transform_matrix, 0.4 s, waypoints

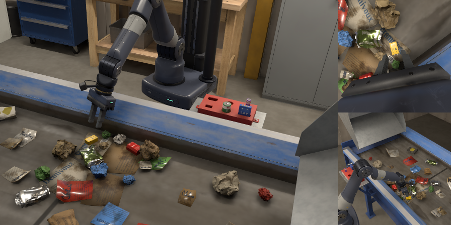R 617 31 85, 35 -7 -93, -19 -98 0, 38. Camera 1481 904 914, -71 -45 -54, -56 83 5
matrix: 0.917 -0.194 0.349 0.617 -0.180 -0.981 -0.073 0.031 0.357 0.004 -0.934 0.085; gripper: 0.038

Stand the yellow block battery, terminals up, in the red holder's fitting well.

matrix: 0.916 -0.203 0.348 0.617 -0.188 -0.979 -0.077 0.032 0.356 0.005 -0.935 0.020
